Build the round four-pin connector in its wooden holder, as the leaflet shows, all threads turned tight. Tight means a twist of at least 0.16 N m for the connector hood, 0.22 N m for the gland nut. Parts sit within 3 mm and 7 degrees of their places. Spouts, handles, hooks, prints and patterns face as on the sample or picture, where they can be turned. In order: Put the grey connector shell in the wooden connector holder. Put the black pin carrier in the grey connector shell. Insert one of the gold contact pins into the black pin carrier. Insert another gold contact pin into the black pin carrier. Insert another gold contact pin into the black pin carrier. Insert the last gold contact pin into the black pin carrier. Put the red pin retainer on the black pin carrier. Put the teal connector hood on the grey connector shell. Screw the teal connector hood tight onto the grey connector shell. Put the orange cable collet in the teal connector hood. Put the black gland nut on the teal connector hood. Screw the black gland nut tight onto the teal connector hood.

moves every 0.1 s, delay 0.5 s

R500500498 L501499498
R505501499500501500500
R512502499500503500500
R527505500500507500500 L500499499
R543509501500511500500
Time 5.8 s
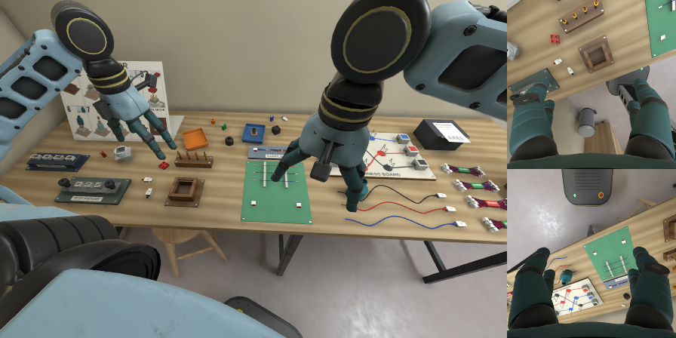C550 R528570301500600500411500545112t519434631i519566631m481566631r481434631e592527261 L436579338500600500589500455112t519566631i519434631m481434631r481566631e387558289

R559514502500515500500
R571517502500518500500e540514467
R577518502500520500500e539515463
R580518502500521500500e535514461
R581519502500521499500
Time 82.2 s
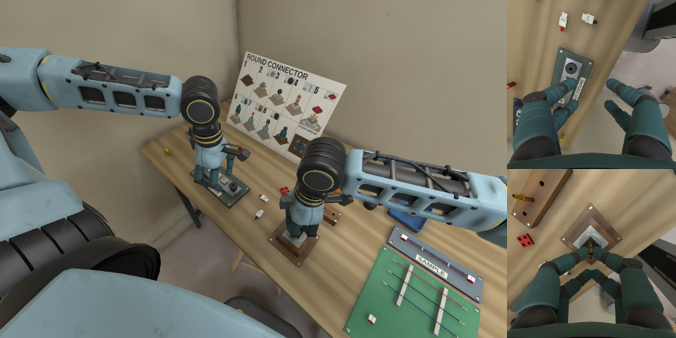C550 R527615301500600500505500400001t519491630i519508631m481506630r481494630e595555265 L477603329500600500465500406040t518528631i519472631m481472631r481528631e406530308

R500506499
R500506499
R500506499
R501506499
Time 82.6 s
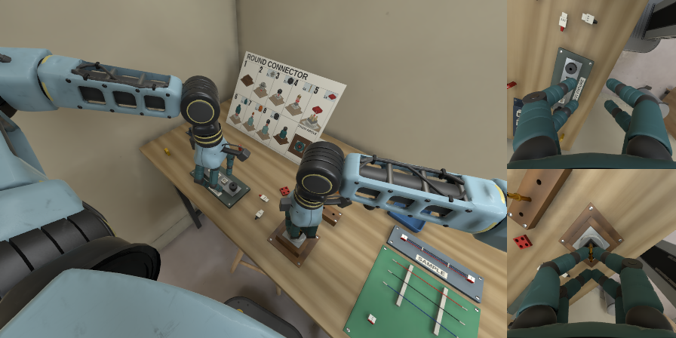C550 R527617301500600500505500400001t519491630i519508631m481506630r481494630e595556265 L477603329500600500465500406040t518528631i519472631m481472631r481528631e406530308

hold
hold
hold
hold
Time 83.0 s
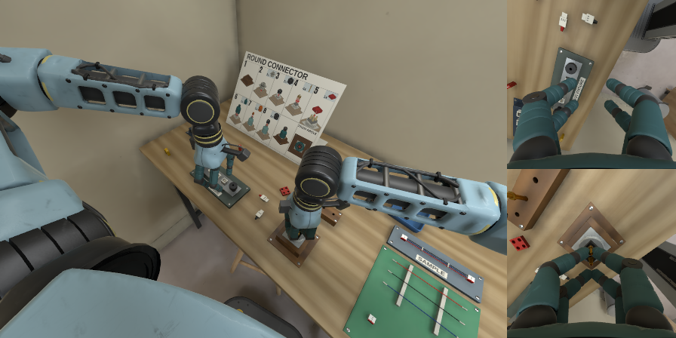C550 R527619301500600500505500400001t519491630i519508631m481506630r481494630e595557265 L477603329500600500465500406040t518528631i519472631m481472631r481528631e406530308

Rt500504499i500493497m500495498r500505498
Rt500501500i500501500m500499500r500499500
Rt500498500i500502500m500502500r500498500
Rt500496500i500504500m500504500r500496500
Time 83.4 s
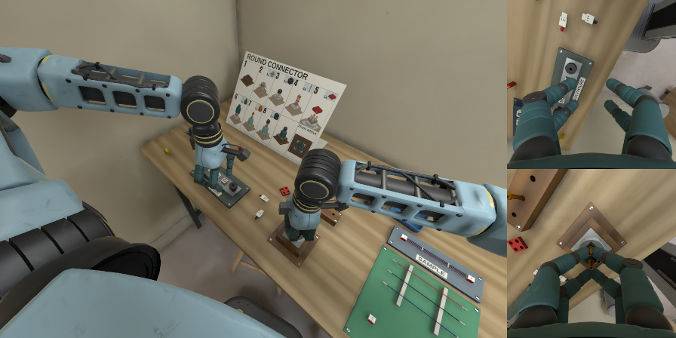C550 R528621302500600500505500400001t519491630i519508631m481506630r481494630e595557265 L477603329500600500465500406040t518528631i519472631m481472631r481528631e406530308

hold
hold
Rt499500500i500503500m500504500r500496500
Rt499500500m500504500r500496500
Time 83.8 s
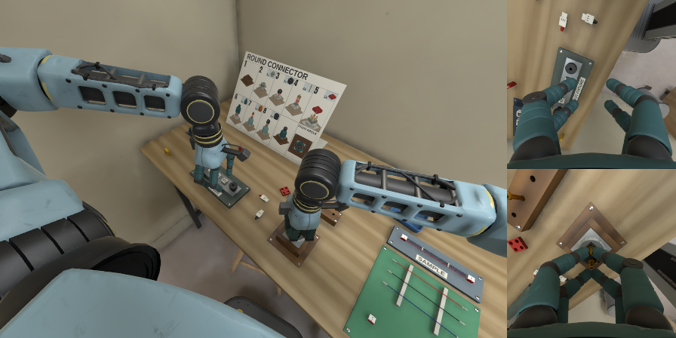C550 R528621302500600500505500400003t519490631i519509631m481507630r481493631e595557265 L477603329500600500465500406040t518528631i519472631m481472631r481528631e406530308

Rr500496500
Rt500499500
Ri500501500m500502501
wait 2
R500487499t500497500i500503500m500503500r500496500
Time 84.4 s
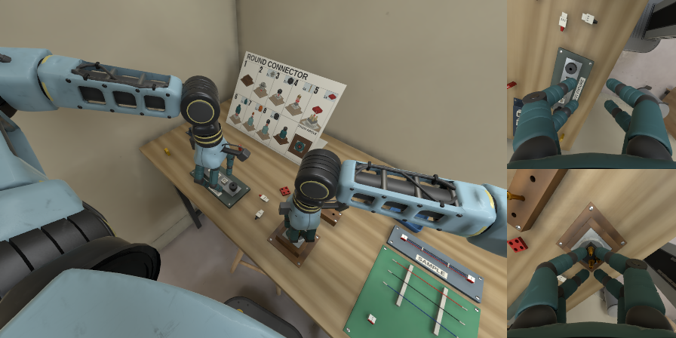C550 R528621302500600500505500400011t518486630i519514631m481513630r481487631e595557265 L477603329500600500465500406040t518528631i519472631m481472631r481528631e406530308

R500476499500501500500i500503500
R503470504500507500500
R507473510500515500500e500486501
R514484520500530500500e499490500
R520493529500543500500e500494500
R525501535500552500500
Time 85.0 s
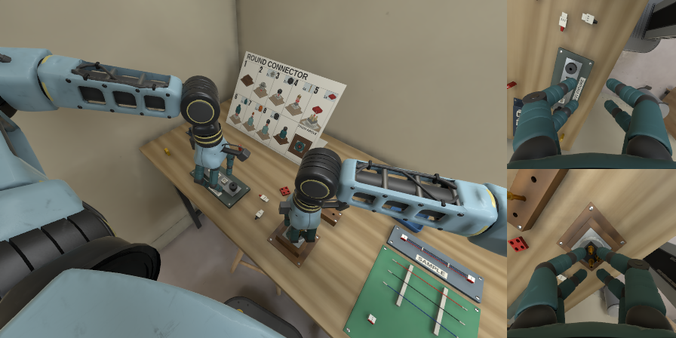C550 R528618302500600500505500400016t518484631i519516631m481516631r481484631e595556265 L477603329500600500465500406040t518528631i519472631m481472631r481528631e406530308

R527503539500557500500
R527504540500558500500
R527504540500559500500
R527505539500559499500e490502506
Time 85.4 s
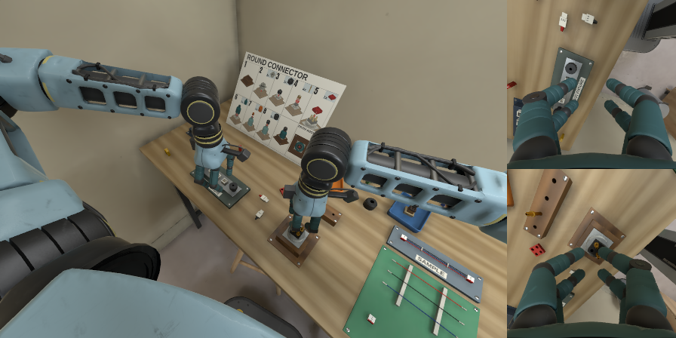C550 R531611307500600500478500403018t518483631i519517631m481517631r481482631e595553265 L477603329500600500465500406040t518528631i519472631m481472631r481528631e406530309

R527505537501556499500e487501509
R523507531501547499500e488501508
R517510523501535500500
R510517513501521500500
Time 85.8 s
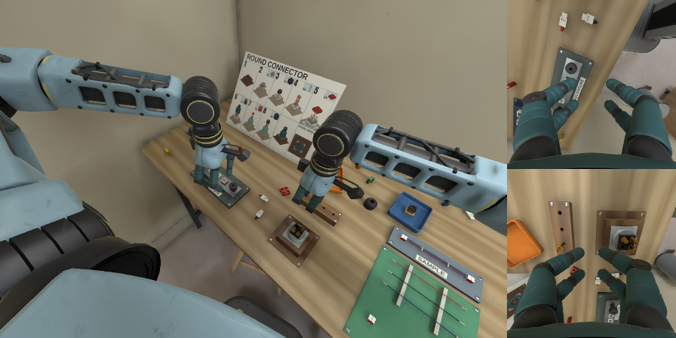C550 R539613320499600499424499435018t518483631i519517631m481517631r481482631e593554266 L477603329500600500465500406040t518528631i519472631m481472631r481528631e406530308

R504523506
R502523501
R501519499
hold
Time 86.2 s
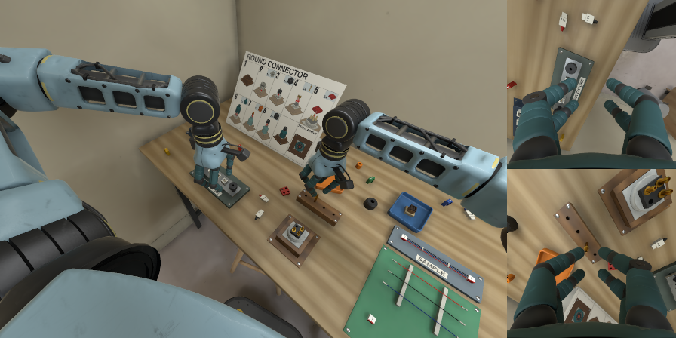C550 R547614331500600499401500486018t518483631i519517631m481517631r481482631e590554268 L477603329500600500465500406040t518528631i519472631m481472631r481528631e405530308

R500505498
hold
hold
hold
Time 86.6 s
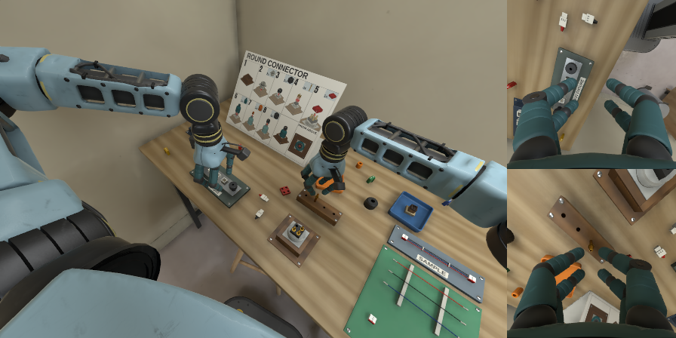C550 R548621333500600499400500495018t518483631i519517631m481517631r481482631e589557269 L477602329500600500465500406040t518528631i519472631m481472631r481528631e405530308

hold
hold
hold
Rt500504500i500495500m500495500r500504500
hold
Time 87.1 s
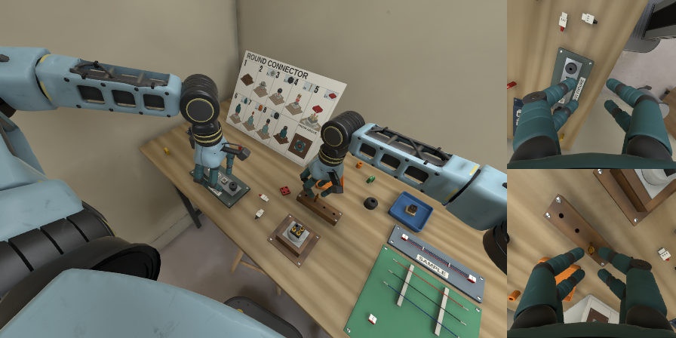C550 R548623333500600500400500494018t518483631i519517631m481517631r481482631e589558269 L477602329500600500465500406040t518528631i519472631m481472631r481528631e405530308

R501499499i500495500
Rt500504500i500495500m500495500r500504500
Rt500504500i500495500m500495500r500504500
Ri500495500m500495500r500504500
Rt500504500i500495500m500495500r500504500
Rt500499500i500499500m500495500r500504500
Rr500504500
R500500499i500500499r500504500
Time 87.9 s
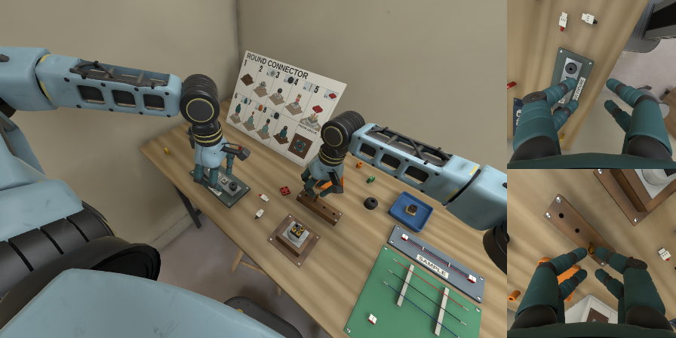C550 R548623333500600500400500494007t518488631i519511631m481512631r481487631e589558269 L477602329500600500465500406040t518528631i519472631m481472631r481528631e405530308

Rr500504500
Rt500502500i500496499m500497499r500502499
Rt500505498i500491496m500491496r500507496
Rt500508497i500486494m500487493r500511494
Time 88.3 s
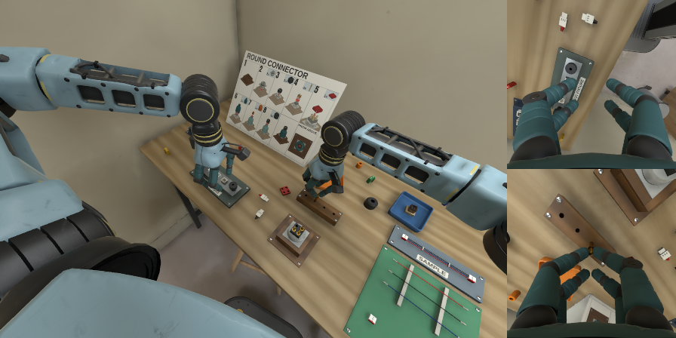C550 R548622333500600500400500494004t518489631i519509632m481506631r481491631e589558269 L477602329500600500465500406040t518528631i519472631m481472631r481528631e405530308

Rm500487493r500512494
Rt500508497
hold
Rm500488494
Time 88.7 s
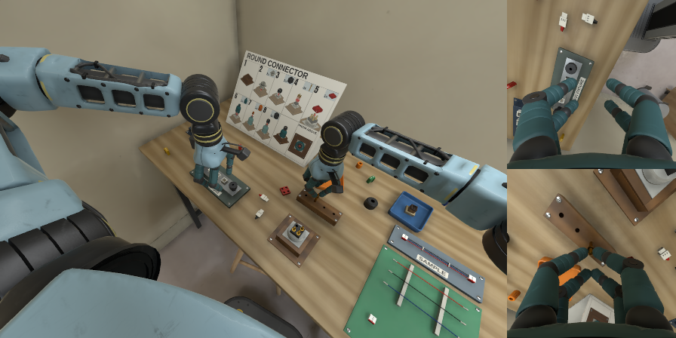C550 R548623333500600500400500494004t518489631i519509631m481506632r481492631e589558269 L477602329500600500465500406040t518528631i519472631m481472631r481528631e405530308

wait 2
R501487498
R501474498
R500463499
R500459498
R496467493
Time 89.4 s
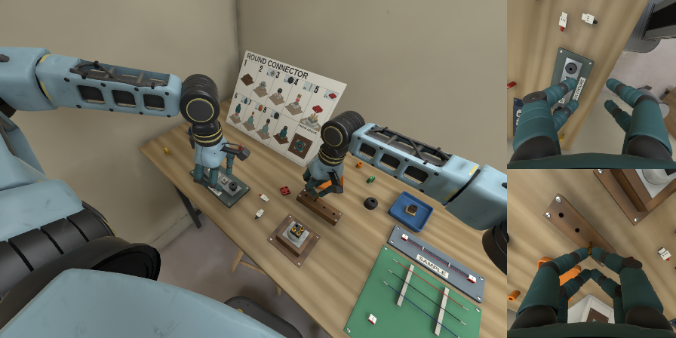C550 R548623333500600500400500494001t518490630i519507630m481504631r481493630e589558269 L477602329500600500465500406040t518528631i519472631m481472631r481528631e405530308

R490475485e503486499
R478480471
R468477458
R461475449
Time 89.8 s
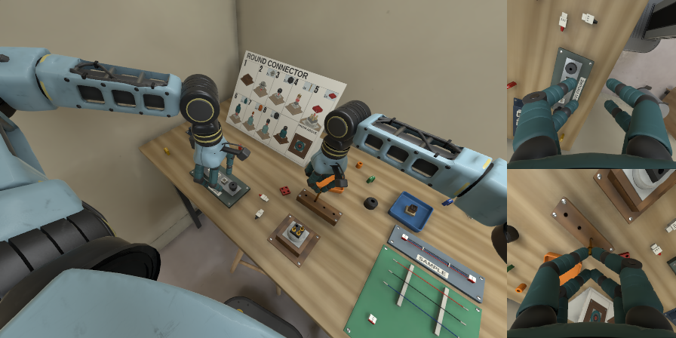C550 R548613333500600500400500494001t518490630i519507631m481504631r481493630e589554269 L477602329500600500465500406040t518528631i519472631m481472631r481528631e405530308

R460476446500500500500e503486497
R466487454e502492498
R476500466
R486511480
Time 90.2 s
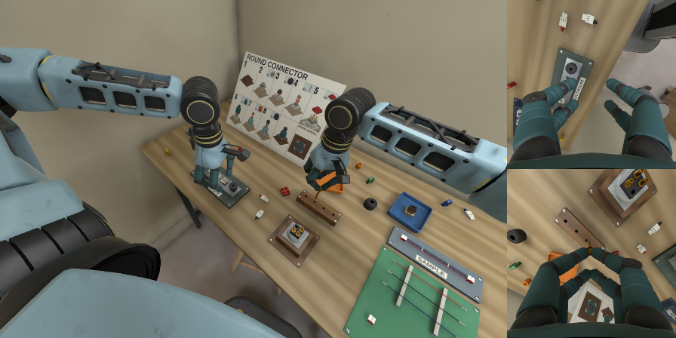C550 R542607326500600500400500494001t518490630i519507631m481504631r481493630e592551267 L477604329500600500465500406040t518528631i519472631m481472631r481528631e405530308

R494515490
R498511496
hold
R500502498
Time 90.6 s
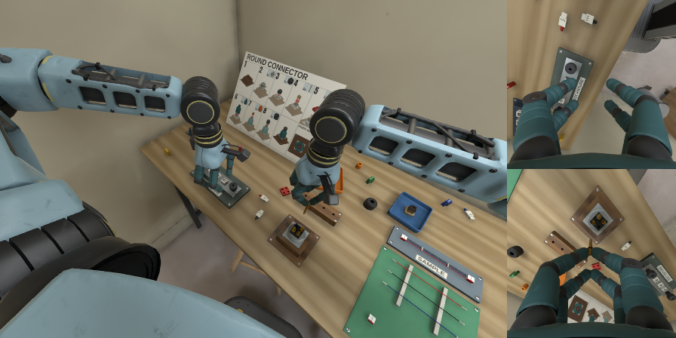C550 R531601312500600501400500494001t518490630i519507631m481504631r481493630e593548267 L477603329500600500465500406040t518528631i519472631m481472631r481528631e406530309

hold
hold
hold
hold
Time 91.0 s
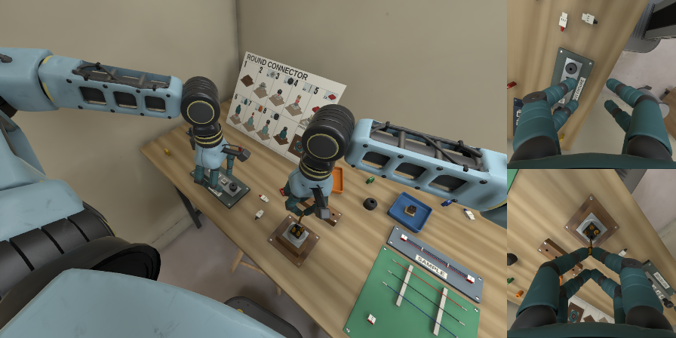C550 R529605309500600500400500494001t518490630i519507631m481504631r481493630e593550267 L477603329500600500465500406040t518528631i519472631m481472631r481528631e406530308

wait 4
R499501499
R499502499
R499505498
R500506498
R500507498
R500506499
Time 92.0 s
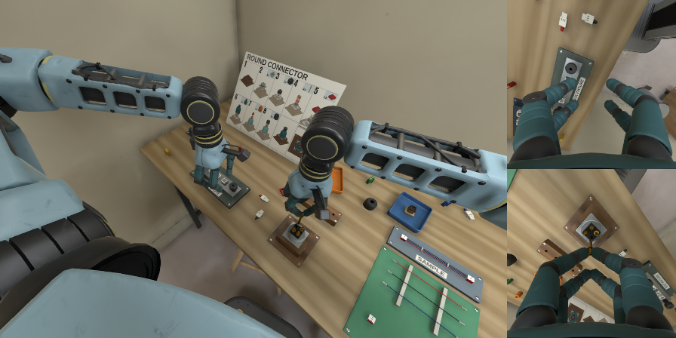C550 R529605309500600500400500494001t518490630i519507631m481504631r481493630e593550267 L477603329500600500465500406040t518528631i519472631m481472631r481528631e406530308

R500505499
R500504499
hold
R501502499
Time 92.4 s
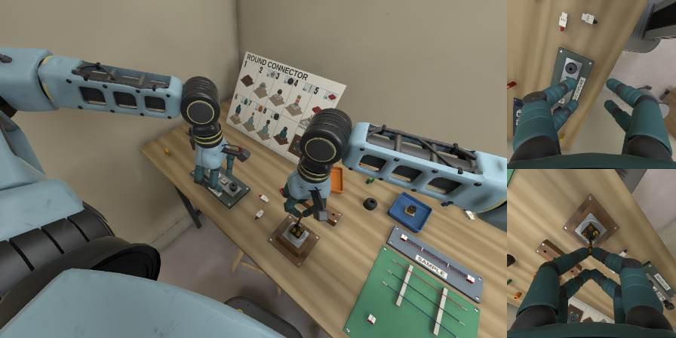C550 R529607309500600500400500494001t518490630i519507631m481504631r481493630e593551267 L477603329500600500465500406040t518528631i519472631m481472631r481528631e406530308

R501502499
R501503498
R500503498
R500503498
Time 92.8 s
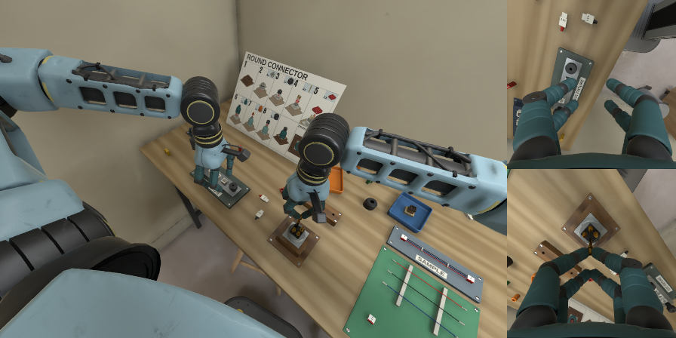C550 R529609309500600500400500494001t518490630i519507631m481504631r481493630e593552267 L477603329500600500465500406040t518528631i519472631m481472631r481528631e406530308

R500504499
R501506499
R501507499
R501507498
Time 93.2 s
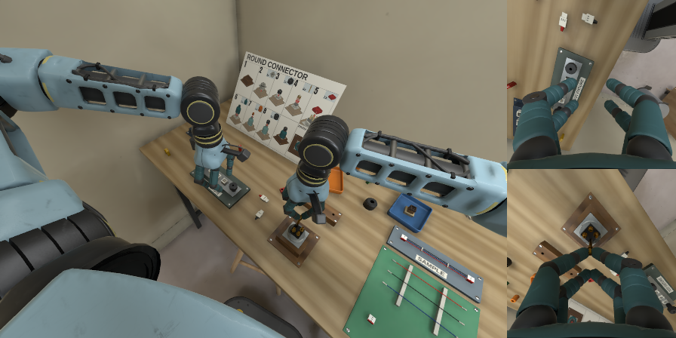C550 R529610309500600500400500494001t518490630i519507631m481504631r481493630e593552267 L477603329500600500465500406040t518528631i519472631m481472631r481528631e406530308

R501507498
R500506499
R500506499
R500506499
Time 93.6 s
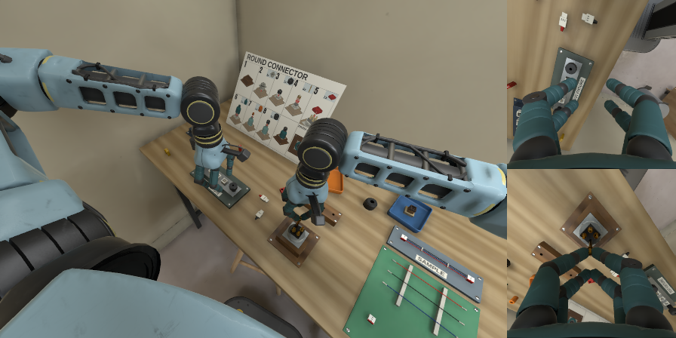C550 R529611309500600500400500494001t518490630i519507631m481504631r481493630e593553267 L477603329500600500465500406040t518528631i519472631m481472631r481528631e406530308

R501507499
R501507499
R501507499
R501507498
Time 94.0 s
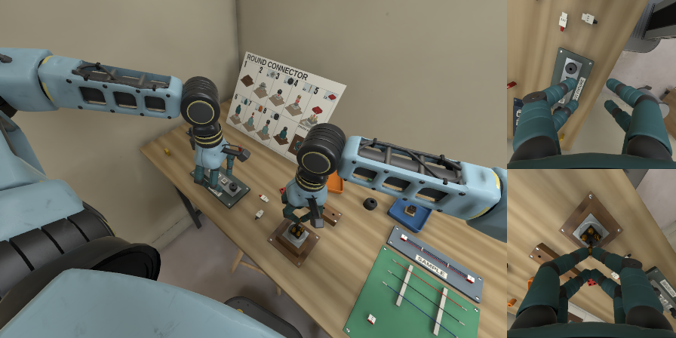C550 R529614309500600500400500494001t518490630i519507631m481504631r481493630e592554267 L477603329500600500465500406040t518528631i519472631m481472631r481528631e406530308

R500507498
R500506498
R500506499
R501506499
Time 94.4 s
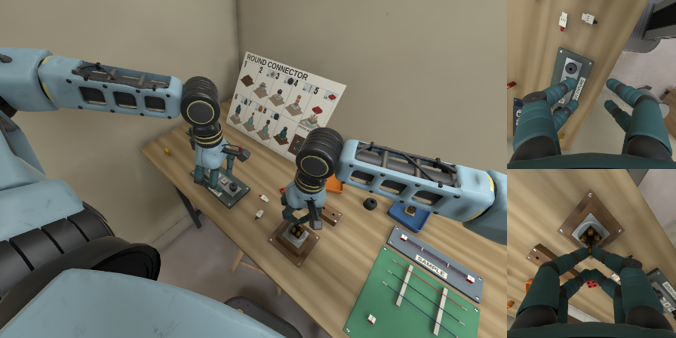C550 R529616309500600500400500494001t518490630i519507631m481504631r481493630e593555267 L477603329500600500465500406040t518528631i519472631m481472631r481528631e406530308

R501507499
hold
R500503499
hold
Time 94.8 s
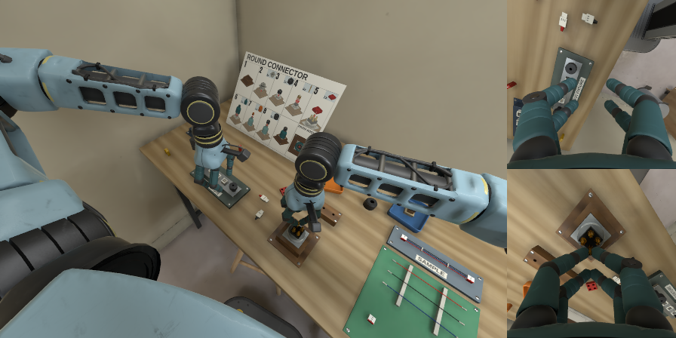C550 R529618309500600500400500494001t518490630i519507631m481504631r481493630e592557267 L477603329500600500465500406040t518528631i519472631m481472631r481528631e406530308

hold
hold
Rt500506497i500491496m500491495r500509496
Rt500502499i500497499m500497499r500503499
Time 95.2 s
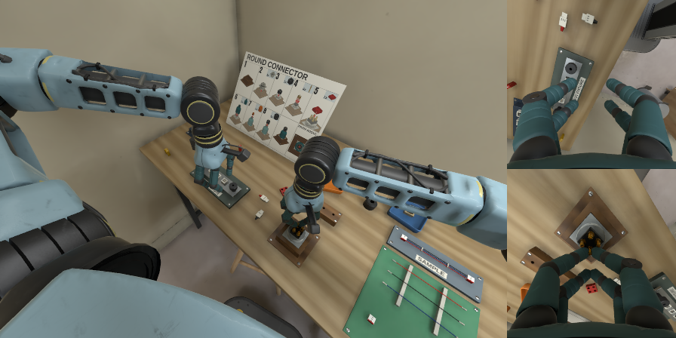C550 R529620309500600500400500494001t518490630i519507631m481504631r481493630e592558267 L477603329500600500465500406040t518528631i519472631m481472631r481528631e406530308

Rt500499500i500501500m500501500r500499500
Rt500497500i500503500m500503500r500497500
Rt500496500i500504500m500504500r500496500
hold
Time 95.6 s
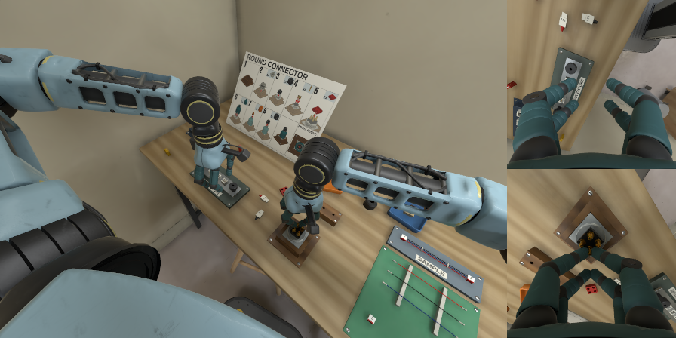C550 R529621309500600500400500494001t518490630i519507631m481504631r481493630e592558267 L477603329500600500465500406040t518528631i519472631m481472631r481528631e406530308

Rt500499500i500504500m500507500r500496500
hold
Ri500503500m500505500r500497500
hold
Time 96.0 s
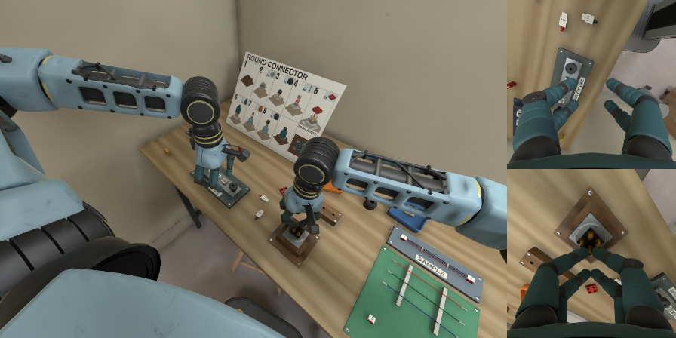C550 R529621309500600500400500494006t518487630i519510631m481507631r481490631e592558267 L477603329500600500465500406040t518528631i519472631m481472631r481528631e406530308

Rt500500501
hold
hold
hold
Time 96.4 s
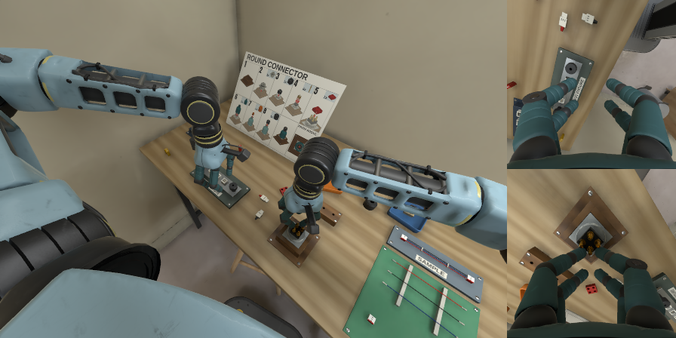C550 R529621309500600500400500494011t518486630i519514631m481513631r481486631e592558267 L477603329500600500465500406040t518528631i519472631m481472631r481528631e406530308

R501488498t500494500i500506500m500506500r500494500 L495499500500498500500
R501476499500501500500t500485500i500515500m500515500r500485500e500486501 L488498502500495500500
R500471503500508500500m500515500 L477498506500490500500
R499474509500518500500 L468498508501487500500
R499485517500534500500r500495500 L469498508501487500500
R498496525500548500500 L475499506500490500500
R499503530500557500500 L486499503500493501500
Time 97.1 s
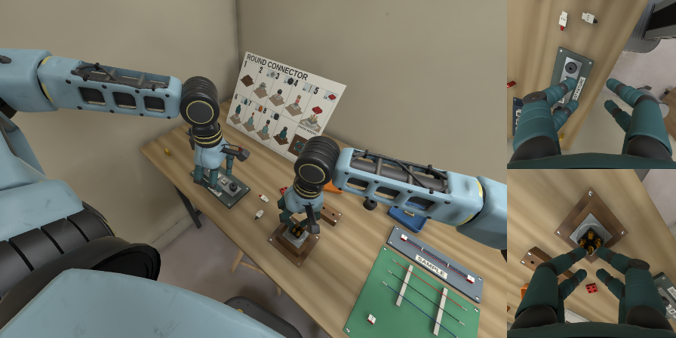C550 R529618309500600500400500495022t518481631i519519631m481519631r481481631e592556267 L475603329500600500467500406040t518528631i519472631m481472631r481528631e404531308

R499507532500562500500e479502511
R499507533501563500500
R498507533501564500500
R498507533501564500500
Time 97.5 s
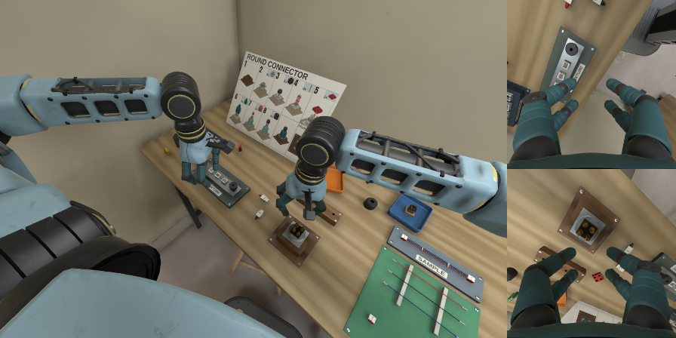C550 R529611314500600500403500525042t518471631i519529631m481529631r481471631e590553269 L466602332501600500480500402040t518528631i519472631m481472631r481528631e396543302

R498507533501564500500
R498508534501563500500e468505510
R498509532501561500500e467504509
R499513527501552500500
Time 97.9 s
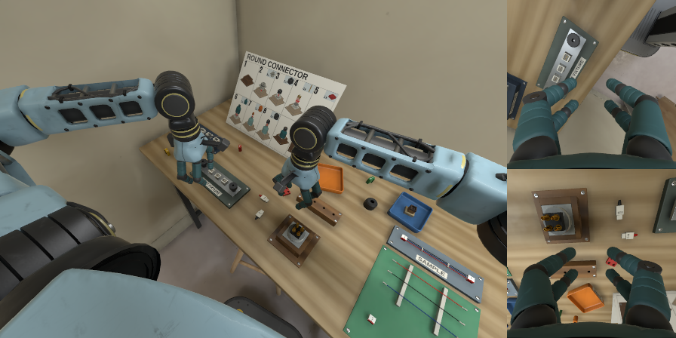C550 R528614325500600499442501582042t518471631i519529631m481530631r481471631e583554272 L464603332500600500483500401040t518528631i519472631m481472631r481528631e395545301

R499517520502539499500
R500519511502524499500
R501518505
R501512501501504500500
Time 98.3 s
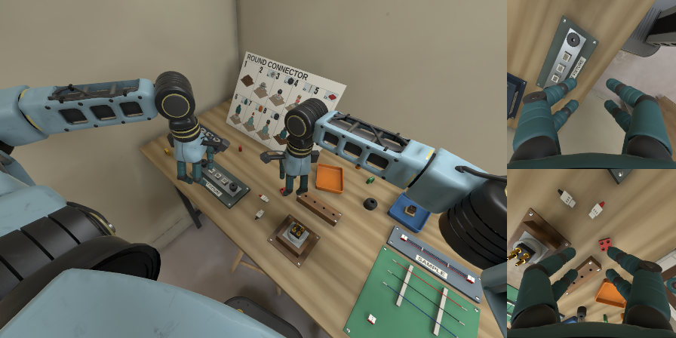C550 R527617336500600499509501600042t518471631i519529631m481530631r481471631e573556275 L465603332500600500483500401040t518528631i519472631m481472631r481528631e395545301

hold
hold
R500500498
hold
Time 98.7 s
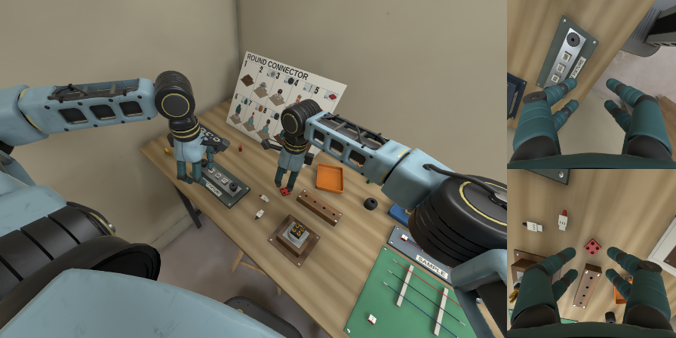C550 R527622341500600499543500590042t518471631i519529631m481530631r481471631e567559276 L465603332500600500483500401040t518528631i519472631m481472631r481528631e395545301

hold
hold
hold
L501499498
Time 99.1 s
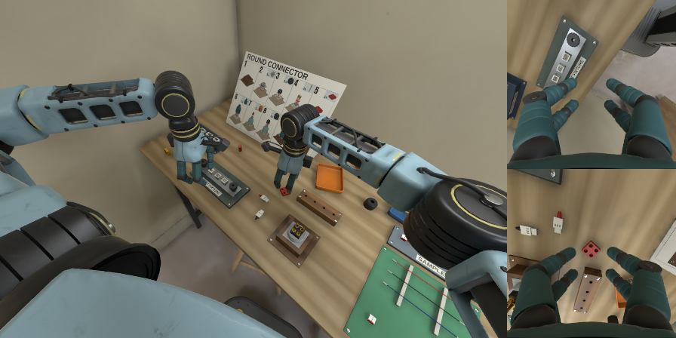C550 R527624342500600500544500590042t518471631i519529631m481530631r481471631e566560276 L465603332500600500483500401040t518528631i519472631m481472631r481528631e395545301

hold
hold
L500499498
hold
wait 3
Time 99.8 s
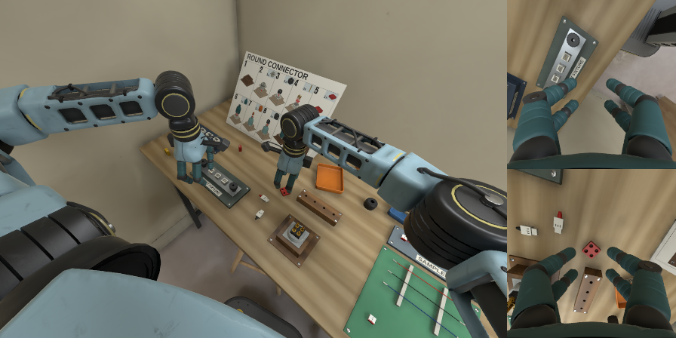C550 R527624342500600500544500590042t518471631i519529631m481530631r481471631e566560276 L465602332500600500483500401040t518528631i519472631m481472631r481528631e395545301

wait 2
R501501498500499500500t500511500i500489500m500489500r500511500
R501504497t500504499i500495499m500495499r500505499
R502512497t500504500i500496500m500496500r500504500
R501519498t500504500i500495500m500495500r500505500
R501526498i500496500r500504500
R500528498i500496500r500504500
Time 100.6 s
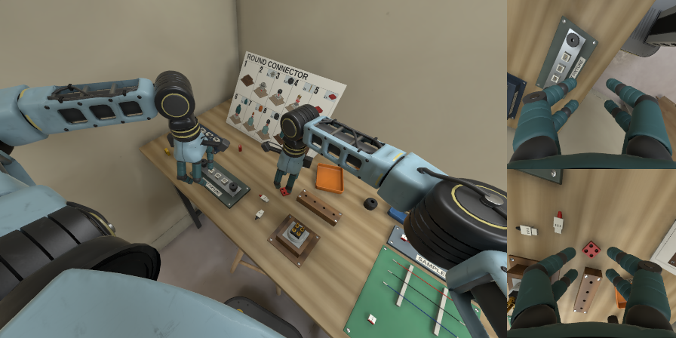C550 R527624342500600500544500590042t518471631i519529631m481530631r481471631e566560276 L465602332500600500483500401040t518528631i519472631m481472631r481528631e395545301

R500525498t500503499i500497499m500496499r500503499
R500519499t500506498i500491498m500492498r500508498
R501511499t500501500i500499500m500499500r500501500
hold
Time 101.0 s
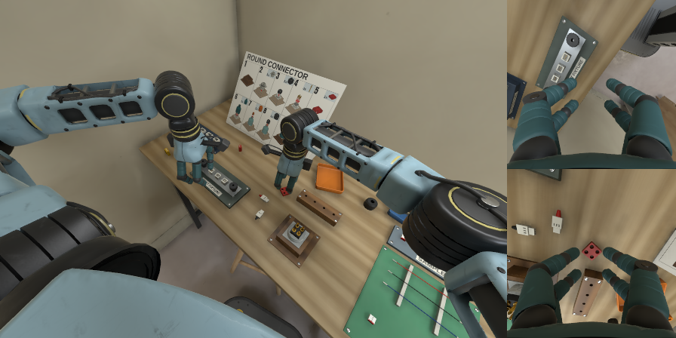C550 R527628341500600500543500590028t518478631i519522631m481523631r481478631e566563276 L465602332500600500483500401040t518528631i519472631m481472631r481528631e395545301

Rt500497501
Ri500502501
Rt500497501m500503501
Rt500496501i500502501r500499501
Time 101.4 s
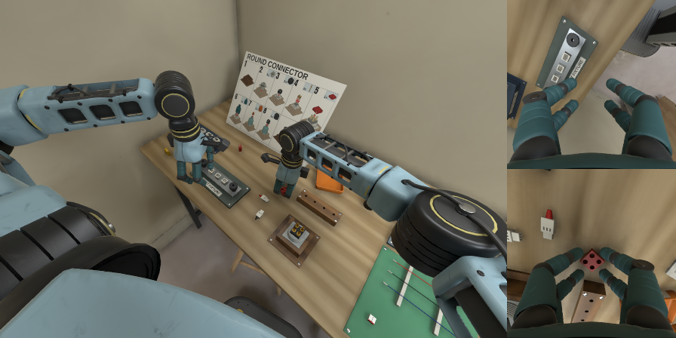C550 R527636341500600500543500590016t518484630i519516630m481517630r481483630e564566276 L465602332500600500483500401040t518528631i519472631m481472631r481528631e395545301

Rt500503501i500497501m500497501r500503501
Ri500496501
Rt500504500m500496500r500505500
Rt500506500i500495500m500494500r500505500
Rt500506500i500494500m500494500r500506500
Rt500505500r500505500
Rt500506500i500494500m500494500r500505500
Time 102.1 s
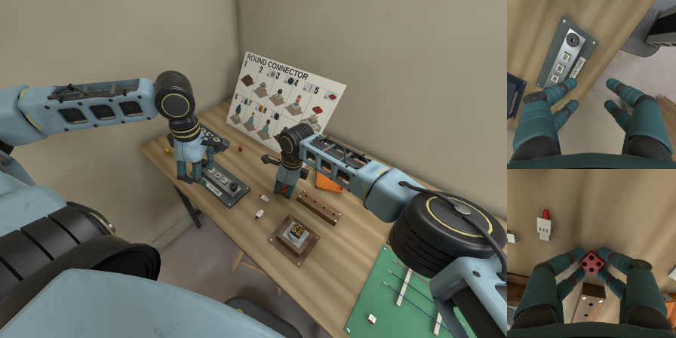C550 R527636342500600500543500590016t518484631i519516631m481516631r481483631e564566276 L465602332500600500483500401040t518528631i519472631m481472631r481528631e395545302

Rt500502499i500497499m500497499r500502499
Rt500505497i500492496m500492496r500508496
Rt500508495i500486493m500486493r500513493
Rt500510495i500484492m500484492r500515492
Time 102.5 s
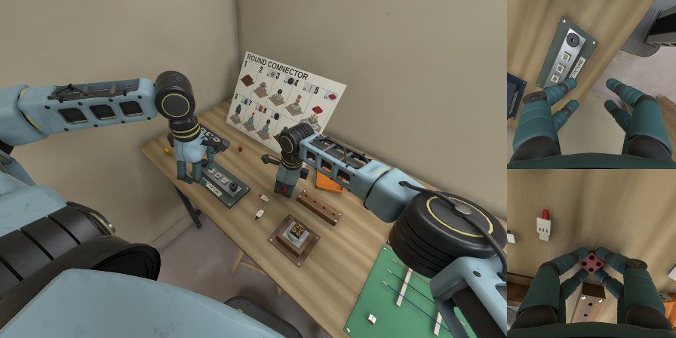C550 R527636342500600500543500590006t518489632i519512632m481512632r481488632e564566276 L465602332500600500483500401040t518528631i519472631m481472631r481528631e395545301

R500502497i500486493m500485493r500514493
Rt500508497i500486494m500486494r500513494
hold
hold
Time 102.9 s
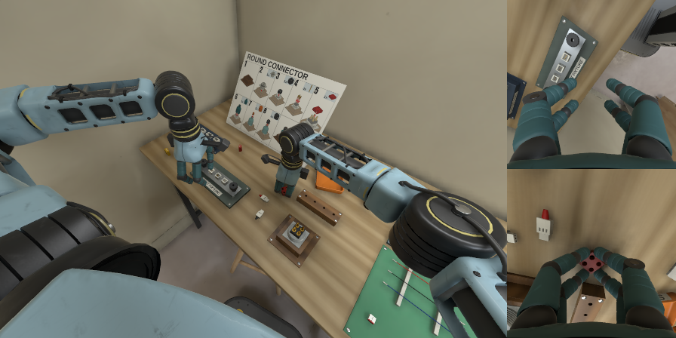C550 R527636342500600500543500590002t518491630i519510631m481510631r481490631e564566276 L465602332500600500483500401040t518528631i519472631m481472631r481528631e395545301

R500489498
R500476497500499501500
R501460492500497501500e517478501
R502452483500494500500
R503457466500488500500
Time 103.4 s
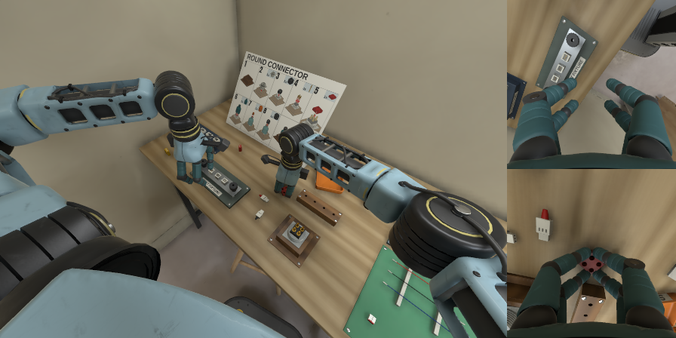C550 R527637342500600500543500590001t519492630i519509630m481509630r481491630e564566276 L465602332500600500483500401040t518528631i519472631m481472631r481528631e395545301

R504465450500482500500
R505472436499476500500
R505474428499473500500e550484479
R505476427499473500500
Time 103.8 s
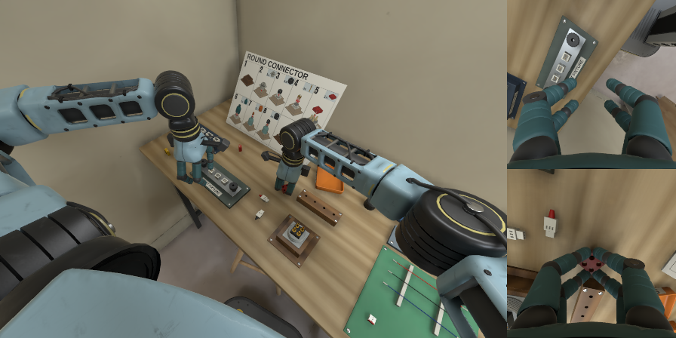C550 R527629340500600500541500591001t519492630i519509631m481509631r481491630e569561276 L465602332500600500483500401040t518528631i519472631m481472631r481528631e395545301

R504479431499475500500
R504488445498480500500
R503497461498485500500
R502506477
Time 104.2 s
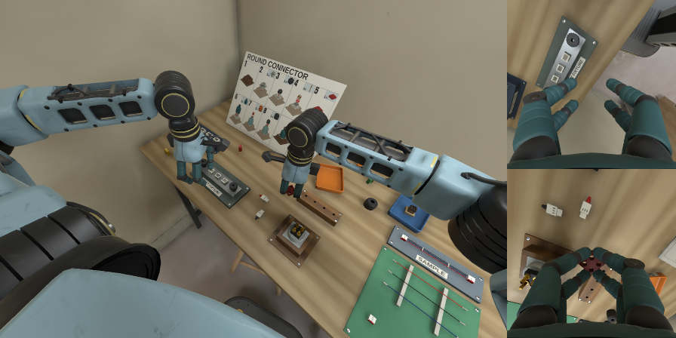C550 R528618326500600501522499597001t519492630i519509631m481509631r481491630e585555271 L465602332500600500483500401040t518528631i519472631m481472631r481528631e395545301

R501511488
R501510495
hold
hold
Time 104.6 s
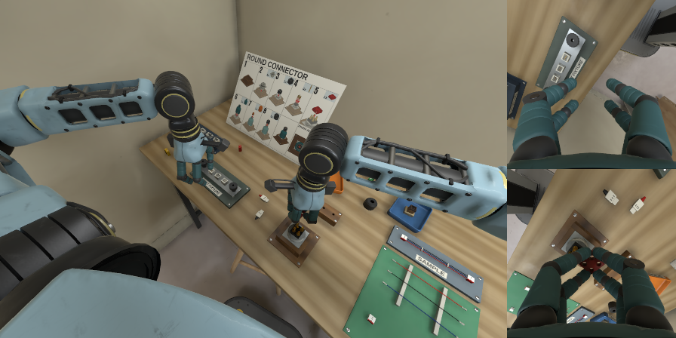C550 R529612306500600502496498600001t519492630i519509631m481509631r481491630e596553265 L465603332500600500483500401040t518528631i519472631m481472631r481528631e395545301

hold
hold
hold
hold
